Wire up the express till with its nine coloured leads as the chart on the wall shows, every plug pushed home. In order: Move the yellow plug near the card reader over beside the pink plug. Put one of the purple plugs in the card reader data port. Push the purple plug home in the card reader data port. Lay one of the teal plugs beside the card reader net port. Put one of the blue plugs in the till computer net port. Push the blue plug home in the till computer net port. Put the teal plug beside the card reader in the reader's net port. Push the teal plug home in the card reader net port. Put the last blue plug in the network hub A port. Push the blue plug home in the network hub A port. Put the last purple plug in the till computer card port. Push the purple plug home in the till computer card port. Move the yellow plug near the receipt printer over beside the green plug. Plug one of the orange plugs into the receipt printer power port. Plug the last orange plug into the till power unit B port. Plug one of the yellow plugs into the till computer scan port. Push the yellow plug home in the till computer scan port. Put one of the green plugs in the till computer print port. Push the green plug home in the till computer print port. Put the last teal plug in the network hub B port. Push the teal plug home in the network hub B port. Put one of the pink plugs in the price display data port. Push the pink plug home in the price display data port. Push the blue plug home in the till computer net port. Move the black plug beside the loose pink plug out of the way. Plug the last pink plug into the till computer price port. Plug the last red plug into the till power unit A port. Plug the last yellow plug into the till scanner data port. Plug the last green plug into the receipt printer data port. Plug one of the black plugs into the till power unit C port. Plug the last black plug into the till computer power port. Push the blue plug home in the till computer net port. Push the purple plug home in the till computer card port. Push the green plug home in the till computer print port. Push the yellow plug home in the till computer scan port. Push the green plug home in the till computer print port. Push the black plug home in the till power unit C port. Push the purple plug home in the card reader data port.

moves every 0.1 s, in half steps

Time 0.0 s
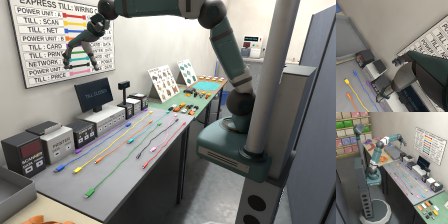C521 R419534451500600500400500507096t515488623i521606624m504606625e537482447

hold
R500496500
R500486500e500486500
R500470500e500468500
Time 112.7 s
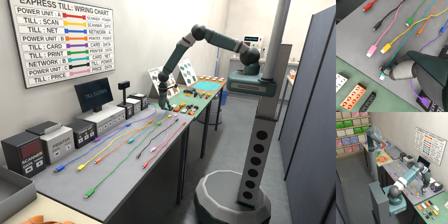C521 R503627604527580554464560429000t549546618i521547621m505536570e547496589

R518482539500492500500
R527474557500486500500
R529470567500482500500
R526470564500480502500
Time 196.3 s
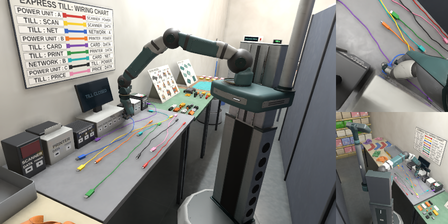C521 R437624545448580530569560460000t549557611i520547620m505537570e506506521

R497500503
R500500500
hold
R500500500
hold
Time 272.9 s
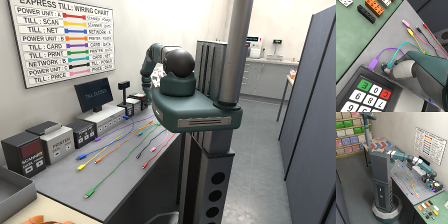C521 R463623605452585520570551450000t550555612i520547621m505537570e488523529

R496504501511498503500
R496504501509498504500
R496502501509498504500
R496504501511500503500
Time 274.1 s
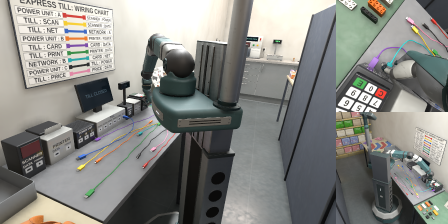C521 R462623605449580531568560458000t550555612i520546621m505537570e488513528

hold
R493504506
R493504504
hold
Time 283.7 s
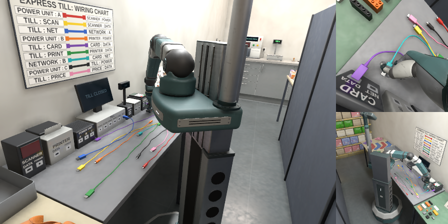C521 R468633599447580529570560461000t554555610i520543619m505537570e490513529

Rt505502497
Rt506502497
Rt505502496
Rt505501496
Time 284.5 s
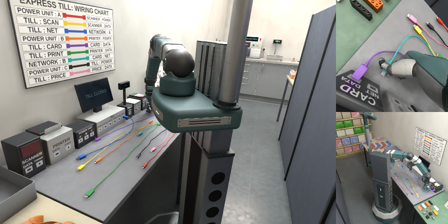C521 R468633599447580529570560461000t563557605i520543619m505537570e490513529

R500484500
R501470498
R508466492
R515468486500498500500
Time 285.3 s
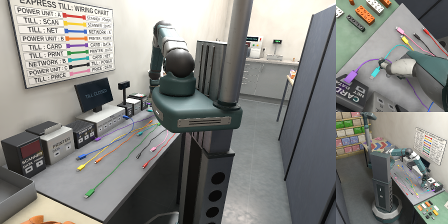C521 R476620592447580528571560463000t563557605i520543619m505537570e494498525

R515488486500498500500
R505496497
hold
hold
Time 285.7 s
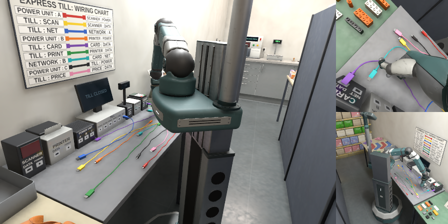C521 R478619591446580528571560464000t563557605i520543619m505537570e496495525

Rt495499504i500502500
Rt490498507
Rt491498507
hold
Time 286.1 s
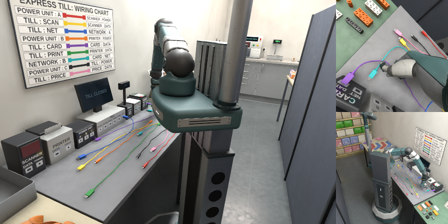C521 R478619591446580528571560464000t554555612i520545619m505537570e496495525

hold
hold
hold
hold
hold
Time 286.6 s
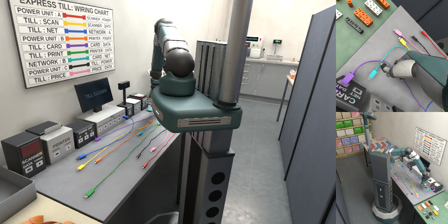C521 R478619591446580528571560464000t553555612i520545619m505537570e496495525

R490512509
R480524519498500500500
R476534527
R474536527
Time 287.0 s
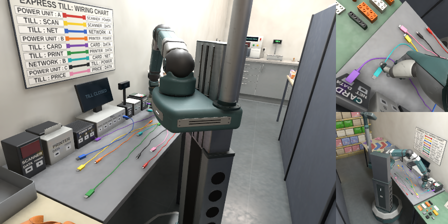C521 R474625595447580527571560463000t553555612i520545619m505537570e494502527

R479534522
R487532514
R494528508
R499524502
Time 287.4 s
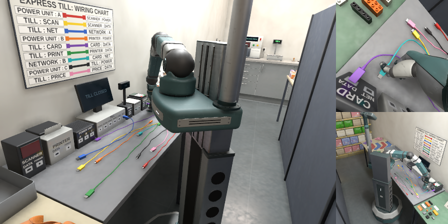C521 R471631598447580527571560463000t553555612i520545619m505537570e492510529

hold
R500504498
Rt499500498
R500500500t500495499
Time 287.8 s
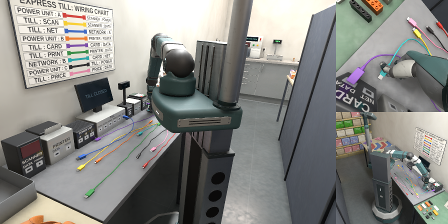C521 R471633598446580527571560463000t553555612i520545619m505537570e492512529

Rt501491500
Rt501492502i501500500
R500500502t499504499
R503502503t499508498
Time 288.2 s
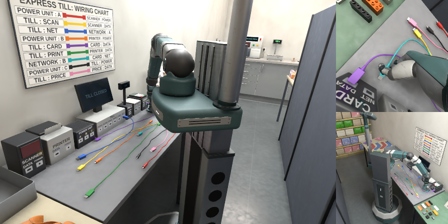C521 R471633598447580527571560463000t553550612i521545619m505537570e492512529

Rt499509498
Rt498510496i499500500
Ri499500501
Rt498505498i499499501
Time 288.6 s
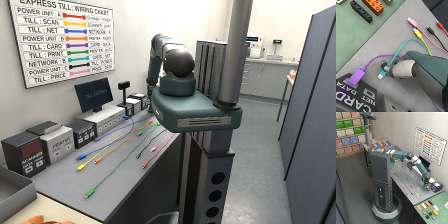C521 R471633598446580527571560463000t553559609i520546620m505537570e492512529

Rt499500500
Rt490495505i500498499
Rt487492507i500498498
Rt488492506i501501499
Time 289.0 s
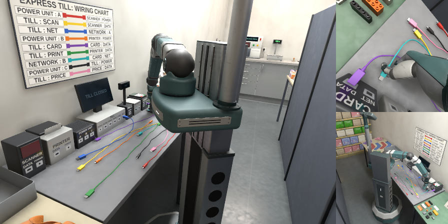C521 R471633598446580527571560463000t549554612i520544619m505537570e492512529

Rt490492505i501503500
Rt492494504i501504500
Rt493497503i502505501
Rt494502501
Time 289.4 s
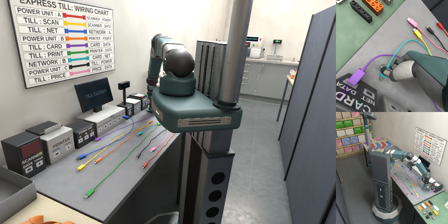C521 R471633598446580527571560463000t548549613i521546619m505537570e492512529

Rt493504500i501502502
Ri500498501
hold
hold
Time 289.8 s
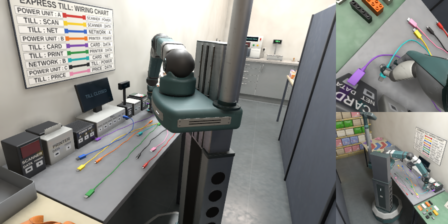C521 R471633598446580527571560463000t549549613i521546620m505537570e492512529

hold
hold
R499498502
R499488502
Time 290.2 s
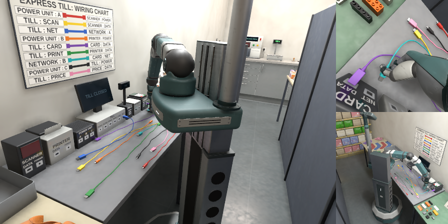C521 R471632598446580527571560463000t549549613i521546620m505537570e492512529

R500478500
R500472498
R500474498
R500484500
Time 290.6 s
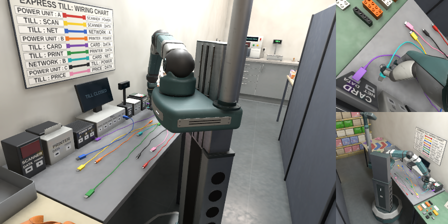C521 R471627598446580527571560464000t549549613i521546621m505537570e492508528

hold
hold
hold
Ri499498498
R500500500
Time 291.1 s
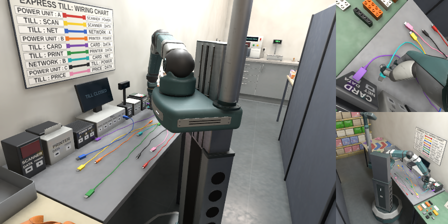C521 R471627598446580527571560463000t549550613i521546620m505537570e492508528

Ri499498498
Ri499497497
Ri500496497
Rt493502501i500494496
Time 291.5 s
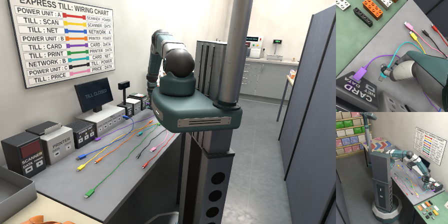C521 R471627598446580527571560463000t548551613i520545618m505537570e492508528

hold
hold
hold
Ri501498498
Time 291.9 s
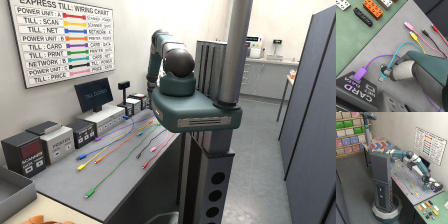C521 R471627598446580527571560463000t548551613i520543617m505537570e492508528

Ri500496497
Ri500495496
Ri500493495
Rt493502501i501492495
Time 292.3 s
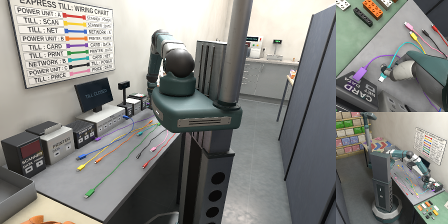C521 R471627598446580527571560463000t548551613i520541615m505537570e492508528

hold
Rt492502501
hold
hold
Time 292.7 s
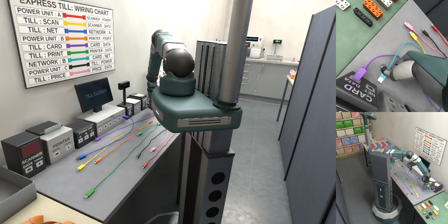C521 R471627598446580527571560463000t548550613i520537613m505537570e492508528

hold
R504488499500502500500
R506480499502502500500
R501488504507502502500
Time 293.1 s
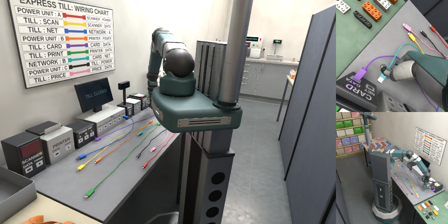C521 R472624598447580529571561463000t548550613i520537613m505537570e493505528

R493502512511500503500
R487514516513500503500
R485516516514502505500
R490510509511502503500
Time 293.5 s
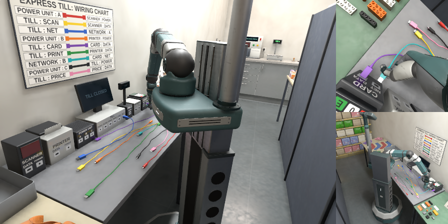C521 R469627602445575536569565469000t548550613i520537613m505537570e492506528

R497502503504500501500
hold
hold
R492498502
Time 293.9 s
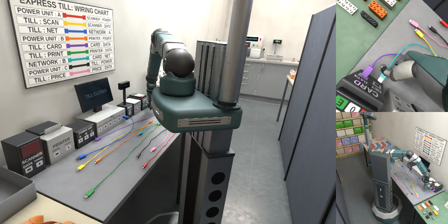C521 R469627602445575537569566469000t548550613i520537613m505537570e492506528

R487498505
R487500505
R491500504
R492500502
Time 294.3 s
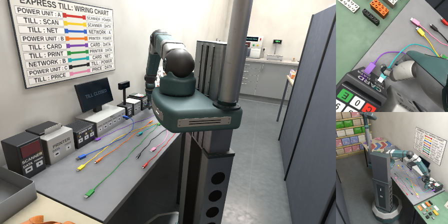C521 R467627603445575537569566469000t548550613i520537613m505537570e491508528

R494500501
R494500501500498500500
R494498501
R494498501
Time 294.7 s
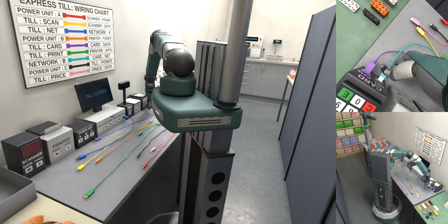C521 R466627603445575537569566469000t548552612i520537613m505537570e490508528

R494498501
R495498503
R496498507
hold
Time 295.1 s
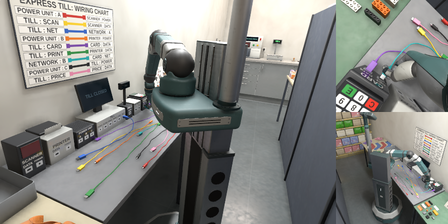C521 R465626604444575536569566470000t541553614i520535612m505537570e490508527

Rt497501500i500506504
hold
R500498498t498501500
hold
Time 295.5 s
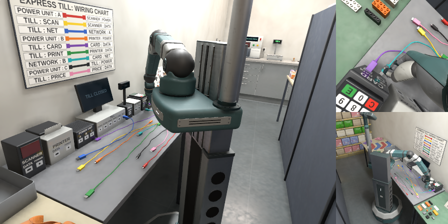C521 R465626604444575536569566470000t538554614i520540615m505537570e490508527

hold
hold
R511494493498502500500
R521488486498504499500
R523482478494508500500
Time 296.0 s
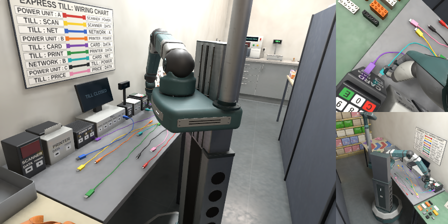C521 R468625602445575536569565468000t538554614i520541616m505537570e491506527

R517476471489512499500
R513474470487514497500
R512476474487514497500
R508486484491508498500
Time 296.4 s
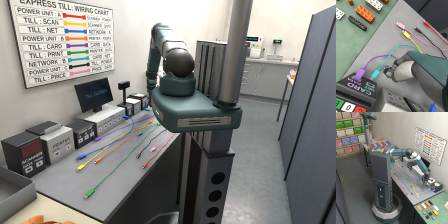C521 R471621597449578536566562458000t538554614i520541616m505537570e492499526

hold
hold
hold
Rt495500503i500504504
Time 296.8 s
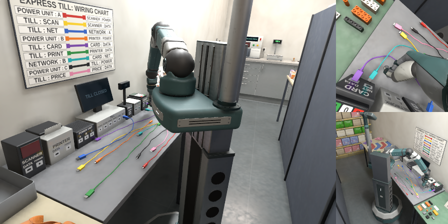C521 R472620595450580535566560455000t538554614i520541616m505537570e492499525

Rt506500502
Rt506500501
hold
R500498500t505501499
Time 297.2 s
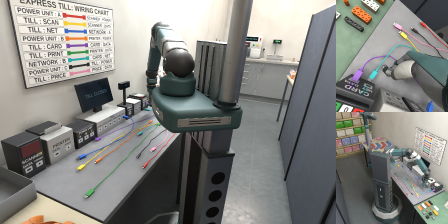C521 R472620595450580534566560455000t543554615i520545619m505537570e492499525

Rt505501499
Rt506500498
Rt506500498
Rt506500498
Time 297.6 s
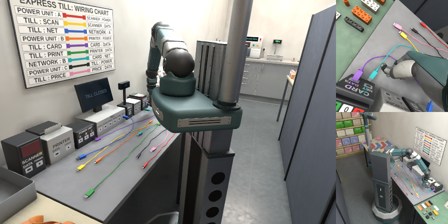C521 R472619595450580534566560455000t550554613i520545619m505537570e492499525

hold
hold
Rt498500500
Rt500501500
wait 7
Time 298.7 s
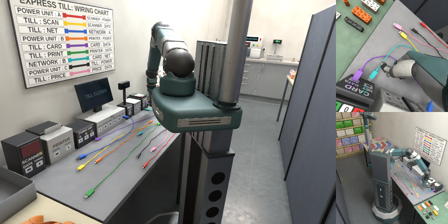C521 R472619595450580534566560455000t553555613i520545619m505537570e492499525

R492512508
R482526519498502500500
R476534527
R476536529500502500500
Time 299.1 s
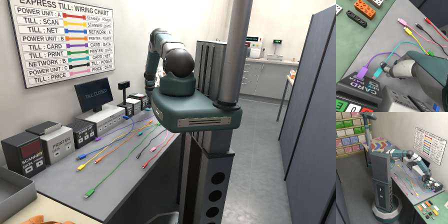C521 R468625600451580534565560454000t553555613i520545619m505537570e490506527

R481536523
R487534516
R494528508
R499522502
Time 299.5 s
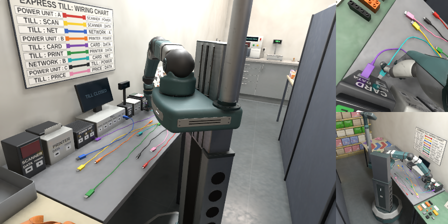C521 R465632603451580534565560453000t553555613i520545619m505537570e489516529

R500514500
Rt499498499i500501500
Rt500494500
Rt501490501i501502501
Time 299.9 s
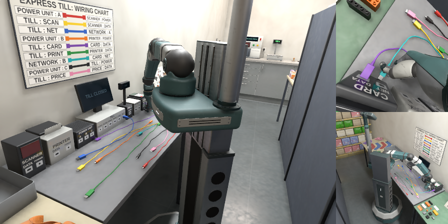C521 R466633603451580535565560454000t553552612i520545619m505537570e489518529

Rt501492502
R500500502t500498500
R503502503t499508498i500499500
Rt499509497i499499499
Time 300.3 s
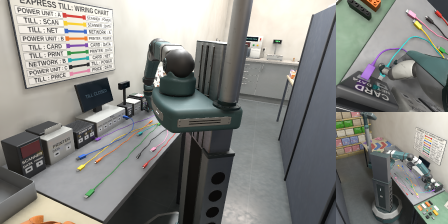C521 R466633603451580535565560454000t554551612i521545620m505537570e489518529

Rt499509497i499499499
Rt498508497
Rt498507497
Rt499505498
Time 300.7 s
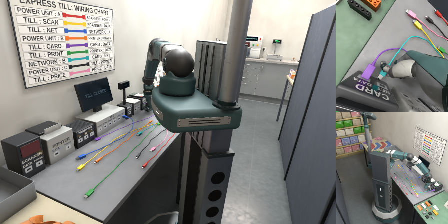C521 R466633603451580535565560454000t553557610i520545619m505537570e489518529

Rt487501503i500500501
Rt487498504i501501501
Rt488494505i501501501
Rt491493504
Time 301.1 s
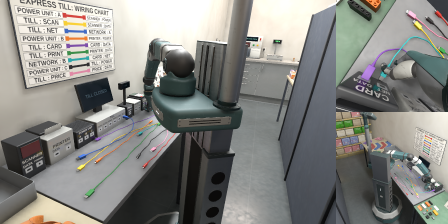C521 R466633603451580535565560454000t549554612i520546620m505537570e489518529

Rt493493504i501500500
Rt494496503
Rt494500502
Rt494504500i500501499
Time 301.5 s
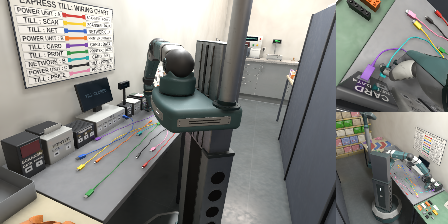C521 R466633603451580535565560453000t550550613i521545620m505537570e489518529

Ri499501499
hold
hold
hold
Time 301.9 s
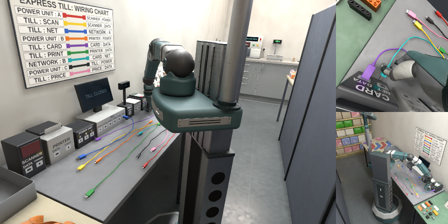C521 R466633603451580535565560454000t549552612i520546619m505537570e489518529

hold
R500500498
R505492497
R509482494
R507472496
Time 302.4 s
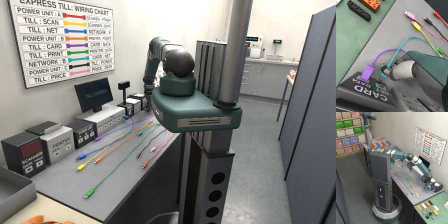C521 R467631602451580535565560454000t549553612i520547619m505537570e489516529

R502470500
R500480500
hold
hold
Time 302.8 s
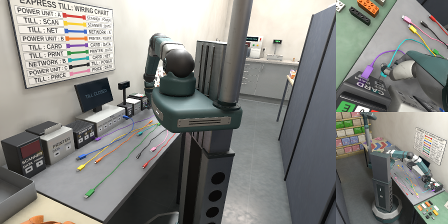C521 R467627602451580535565560454000t549553612i520547619m505537570e490512528

hold
Rt494501501i500491494
Rt493502501i500490494
Rt492502501i500490494
Rt492503501i501491493
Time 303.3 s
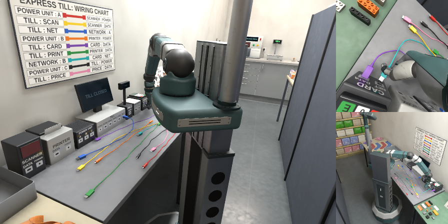C521 R467627602451580535565560454000t548553611i519541616m505537570e490512528

hold
Ri500495496
hold
hold
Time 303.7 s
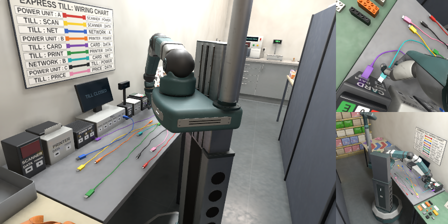C521 R467627602451580535565560454000t549552612i520536612m505537570e490512528

hold
R506488499
R510478498502496501500
R510488498509492502500
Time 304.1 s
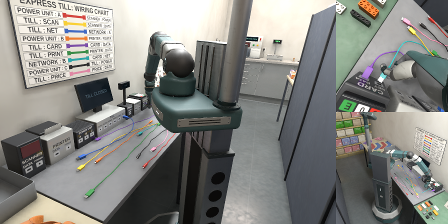C521 R468625602450580535566561455000t549552613i520536612m505537570e490509528

R506506499513488503500
R502514500515486502500
R502516500515486502500
R502510500511490501500
